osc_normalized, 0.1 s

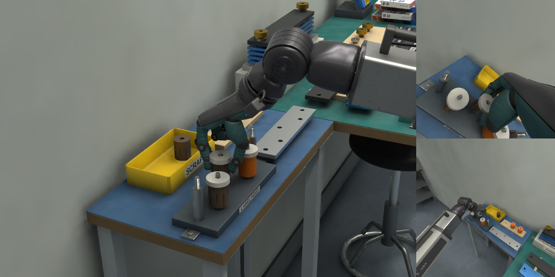R 623 321 65, 0 0 -100, 96 28 0, 24, tips 15 27 122, 24 67 123, 7 66 123, -8 30 74, -17 31 65. Base. Camera -23 962 575, 65 -61 -45, -70 -71 -4

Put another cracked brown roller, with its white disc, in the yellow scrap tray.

[0.001, 0.000, 0.106, 0.000, 0.000, 0.000, 0.79, -0.004, -0.019, 0.006, 0.001, 0.010, 0.000, 0.003, 0.010, 0.003, 0.000, -0.002, -0.006, 0.000, -0.004, -0.008, 0.000, 0.000, 0.000]
